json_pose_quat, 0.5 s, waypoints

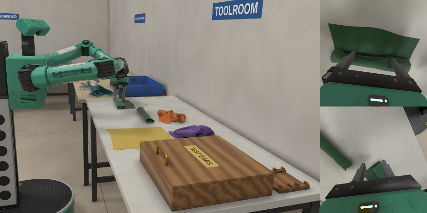R 587 -49 954, 0 0 -100, -88 48 0, 50. L 641 127 886, 0 0 -100, -4 -100 0, 110. Base. Camera 200 -1978 1378, 32 92 -24, 95 -32 4
{"right": {"position": [0.587, -0.049, 0.954], "rotation": [0.002, -0.510, 0.860, 0.000], "gripper": 0.050}, "left": {"position": [0.641, 0.127, 0.886], "rotation": [0.000, 1.000, -0.020, -0.002], "gripper": 0.110}, "base": [0.000, 0.000, 0.000]}

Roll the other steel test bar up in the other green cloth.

{"left": {"position": [0.645, 0.126, 0.885], "rotation": [0.002, 1.000, -0.020, 0.000]}}
